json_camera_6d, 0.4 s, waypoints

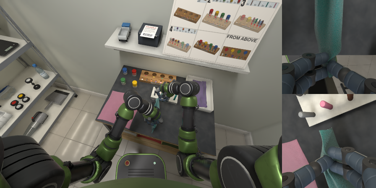R 125 21 752, -18 38 91, 82 56 -8, 0, tips 0 -3 141, 12 6 144, -12 7 144. L 75 161 662, 20 57 79, 94 11 -32, 0, tips 0 6 142, 12 -8 145, -12 -6 145. Base. Head 0 57. Camera 787, 0 -54 -84
{"right": {"position": [0.125, 0.021, 0.752], "rotation": [0.540, -0.733, 0.414, 0.823, 0.563, -0.076], "gripper": 0.000, "thumb": [0.000, -0.003, 0.141], "index": [0.012, 0.006, 0.144], "middle": [-0.012, 0.007, 0.144]}, "left": {"position": [0.075, 0.161, 0.662], "rotation": [0.276, -0.810, 0.517, 0.939, 0.113, -0.324], "gripper": 0.000, "thumb": [0.000, 0.006, 0.142], "index": [0.012, -0.008, 0.145], "middle": [-0.012, -0.006, 0.145]}, "base": [0.000, 0.000, 0.000], "head": [-0.001, 1.000]}

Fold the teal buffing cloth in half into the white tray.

{"right": {"position": [0.123, 0.020, 0.753], "rotation": [0.540, -0.733, 0.412, 0.823, 0.562, -0.079], "gripper": 0.000, "thumb": [0.000, 0.012, 0.133], "index": [0.012, -0.008, 0.137], "middle": [-0.012, -0.007, 0.137]}, "left": {"position": [0.073, 0.161, 0.662], "rotation": [0.277, -0.810, 0.517, 0.939, 0.114, -0.326], "gripper": 0.000, "thumb": [0.000, -0.012, 0.132], "index": [0.012, 0.007, 0.138], "middle": [-0.012, 0.007, 0.138]}, "base": [-0.012, -0.040, 0.000], "head": [-0.001, 1.000]}
